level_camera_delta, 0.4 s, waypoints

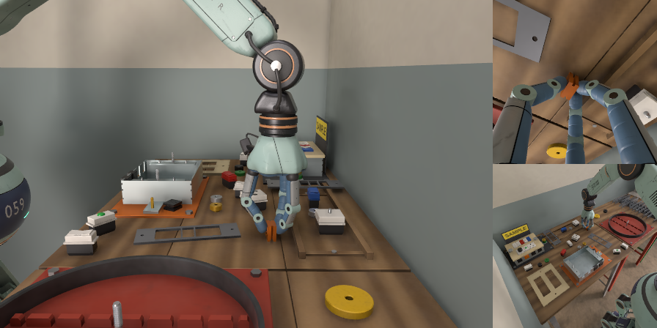R 49 244 575, 0 100 0, 100 0 6, 10, tips 0 -20 149, 8 6 147, -8 6 148. Base. Camera 271, 0 24 97, 100 0 0

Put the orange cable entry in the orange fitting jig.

R498487501500500500490t500514494i497493497m504492497 B500500500
